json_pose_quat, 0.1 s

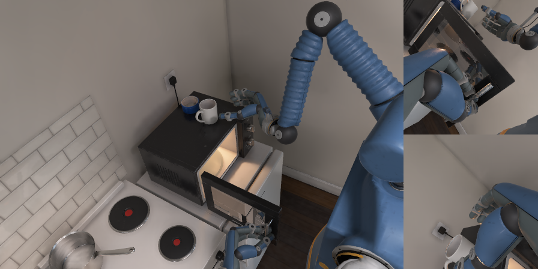R 695 -272 1231, 96 20 -21, 20 -98 0, 116, tips 27 4 198, 37 146 200, 7 146 200, -22 147 194. L 337 93 1003, -54 -81 -21, -83 55 0, 0, tips 26 -61 197, 36 -84 200, 7 -89 199, -22 -89 194. Camera 89 637 2138, 47 -54 -70, -82 -55 -13
{"right": {"position": [0.695, -0.272, 1.231], "rotation": [0.063, -0.773, -0.081, -0.626], "gripper": 0.116, "thumb": [0.027, 0.004, 0.198], "index": [0.037, 0.146, 0.200], "middle": [0.007, 0.146, 0.200], "ring": [-0.022, 0.147, 0.194]}, "left": {"position": [0.337, 0.093, 1.003], "rotation": [0.553, 0.369, -0.686, 0.296], "gripper": 0.000, "thumb": [0.026, -0.061, 0.197], "index": [0.036, -0.084, 0.200], "middle": [0.007, -0.089, 0.199], "ring": [-0.022, -0.089, 0.194]}}

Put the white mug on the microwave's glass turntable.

{"right": {"position": [0.709, -0.269, 1.226], "gripper": 0.113, "thumb": [0.027, 0.006, 0.198], "index": [0.037, 0.143, 0.200], "middle": [0.007, 0.142, 0.200], "ring": [-0.022, 0.144, 0.194]}, "left": {"position": [0.335, 0.091, 1.006], "rotation": [0.557, 0.368, -0.683, 0.297], "thumb": [0.031, -0.094, 0.184], "index": [0.035, -0.063, 0.191], "middle": [0.008, -0.080, 0.195], "ring": [-0.022, -0.085, 0.192]}}
